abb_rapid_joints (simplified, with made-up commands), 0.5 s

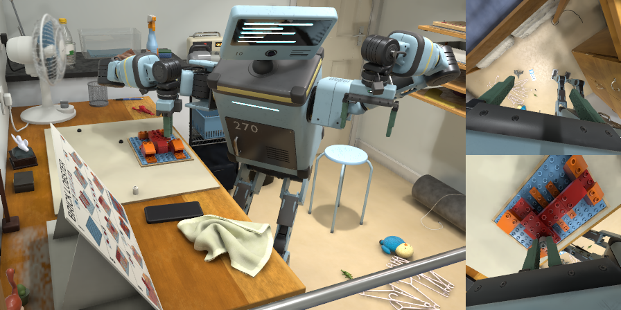R joints 130 60 -77 136 -69 102 -29, 342 -237 87, 0 0 -100, -95 -30 0, 14. L joints 37 121 22 116 131 -100 34, 333 385 227, 0 0 -100, 0 -100 0, 110. Torso joints 378. Base. Camera 1498 499 645, -83 -36 -42, -41 91 5
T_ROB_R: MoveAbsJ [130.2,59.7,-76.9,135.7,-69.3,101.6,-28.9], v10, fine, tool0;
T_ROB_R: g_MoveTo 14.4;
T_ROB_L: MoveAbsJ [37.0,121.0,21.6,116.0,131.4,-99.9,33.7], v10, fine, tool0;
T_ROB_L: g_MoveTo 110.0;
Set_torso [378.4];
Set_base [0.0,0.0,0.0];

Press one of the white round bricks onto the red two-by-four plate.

T_ROB_R: MoveAbsJ [130.1,59.7,-77.0,135.8,-69.5,101.4,-28.8], v10, fine, tool0;
T_ROB_R: g_MoveTo 29.4;
